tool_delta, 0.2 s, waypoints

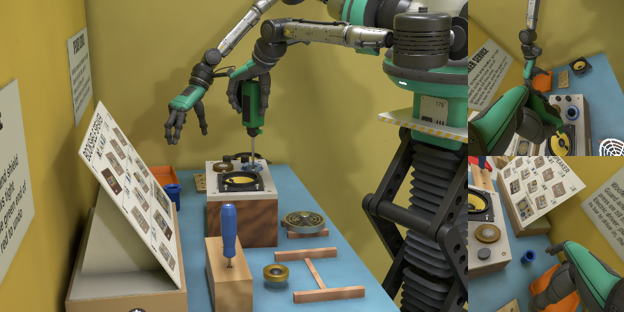R -131 404 1497, -1 100 0, -69 0 -72, 96, tips 15 -12 123, 23 104 125, 7 106 126, -10 40 66, -22 39 59. L 43 296 1330, 0 100 2, 61 1 -79, 36, tips 16 -21 124, 22 -72 126, 4 -72 125, -13 -68 121, -28 -66 109. Base. Camera 593, 0 30 96, 100 2 0

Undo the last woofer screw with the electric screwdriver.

R500500501500500500500t500500500i501502499m500500500r500500500l500500500 L500500506500500500486t501462486i498523493m500512496r501505499l500500500 B500500500
